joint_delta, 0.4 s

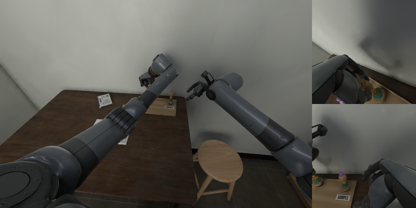R joints 59 31 -49 84 55 -54 69, 699 52 142, -9 62 -78, 100 3 -8, 31, tips 17 13 124, 26 79 125, 6 44 75, -13 40 67. L joints 58 16 -14 49 -9 -99 83, 731 307 104, 1 -1 -100, -28 -96 0, 9, tips 16 -28 123, 25 -63 125, 6 -45 63, -14 -43 56. Torso joints 540. Base. Head 21 41. Camera 129 30 553, 70 26 -66, 35 -94 0

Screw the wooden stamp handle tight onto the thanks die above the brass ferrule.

R500500500500500500500501t500500500i500500500m500500500r500500499 L495498499495499510504491t507469488i497530486m500500500r500500500 B500500500 E501500
